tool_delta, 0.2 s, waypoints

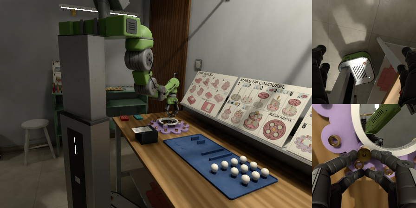R 143 472 1495, 0 100 0, -94 0 -34, 20, tips 19 -17 147, 18 19 147, -18 8 143, -18 -6 143. L -578 389 1602, 0 100 0, 82 0 57, 126, tips 18 74 147, 18 -74 147, -18 -74 147, -18 74 147. Base. Camera 539, 1 25 97, 100 -4 0

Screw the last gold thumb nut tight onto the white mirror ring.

R503492499500500562485t500510496i500485495m500499499r500502499 L500500500500500500500 B500500500
